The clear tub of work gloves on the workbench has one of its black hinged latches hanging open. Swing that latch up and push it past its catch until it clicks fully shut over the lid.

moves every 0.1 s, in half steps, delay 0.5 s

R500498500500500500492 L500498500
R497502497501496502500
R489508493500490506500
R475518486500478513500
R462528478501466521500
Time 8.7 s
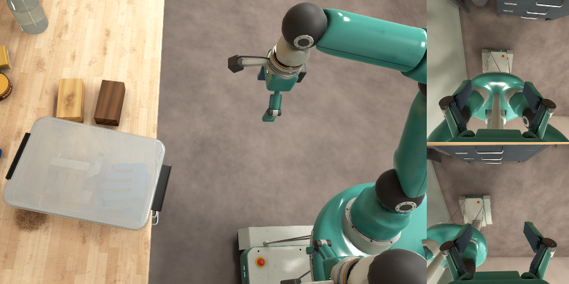C566 R550662343500600500496500600096e620613331 L566657247500600500495500600096e619609200

R450538469502456527500
R443542466501450532500
R440544465501448532500
R440546465502446533500
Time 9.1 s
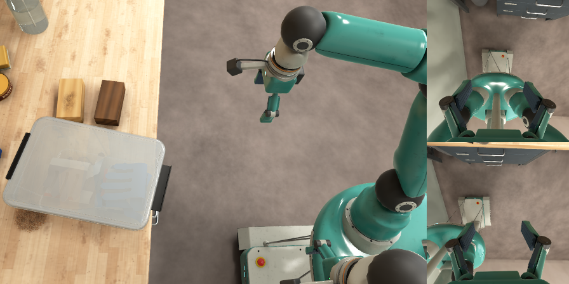C566 R547664342495600500487499599088e620613330 L566657247500600500495500600096e619609200

R440548465502446533500
R440546465500446534500
R439546463500446534500
R437546464502446533500
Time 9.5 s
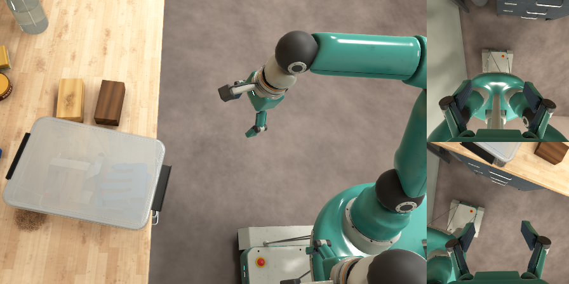C566 R537672336478598497459494591088e621613330 L566657247500600500496500600096e619609200

R439546463502446533500
R440546465502446533500
R443544468501450532500
R448540470500454530500
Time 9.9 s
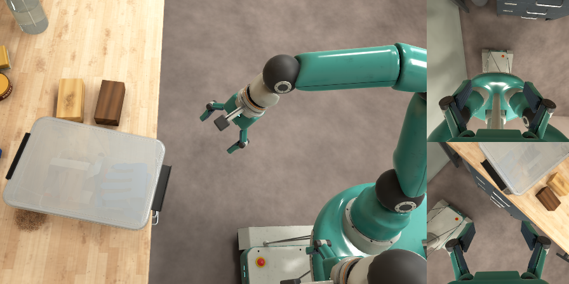C566 R522684327457589483427478565088e617615331 L566657247500600500496500600096e619609200

R459530475500462523500
R472520483500474517500
R486510490500486511500
hold
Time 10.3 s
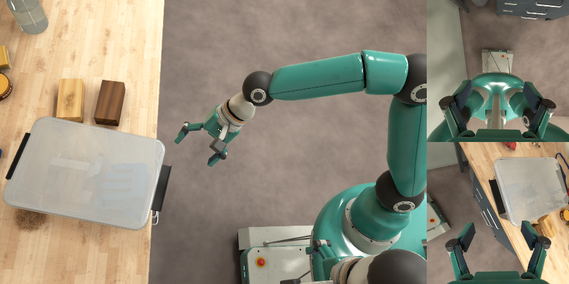C566 R509694319448578466415459533088e606620334 L566657247500600500496500600096e619609200

hold
hold
hold
hold
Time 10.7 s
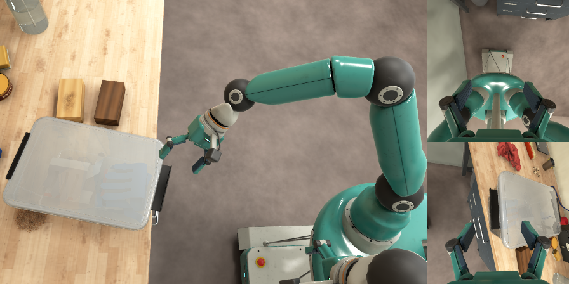C566 R503700315447572455416448516088e598626335 L565657247500600500496500600096e619609200

R502494499
hold
hold
hold
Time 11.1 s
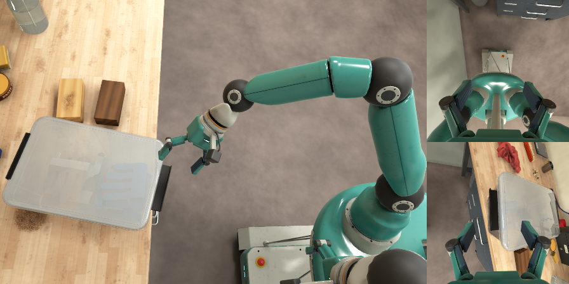C566 R503700315446571455417447516088e598626335 L565657247500600500496500600096e619609200

R494506496501498502500
R485516488500498506500
R469528480502500512500
R456538474503500514500
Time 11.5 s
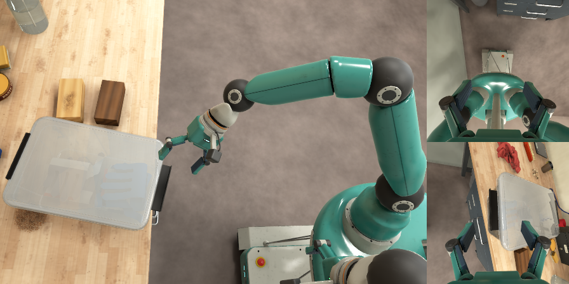C566 R503699315446571455417447516088e598625335 L566657247500600500496500600096e619609200

R453542472503500514500
R456538474502500512500
R465528481502500510500
R474516488
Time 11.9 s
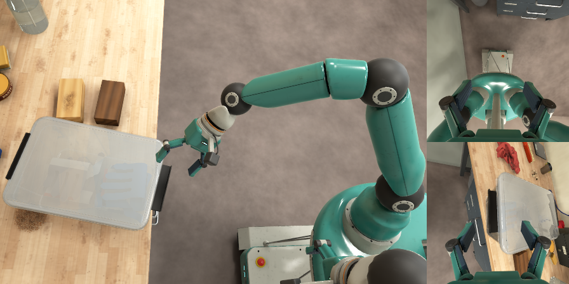C566 R499703313444569455419443515088e595628335 L566657247500600500496500600096e619609200

R485500495
R494486500
R500478500
R502474499
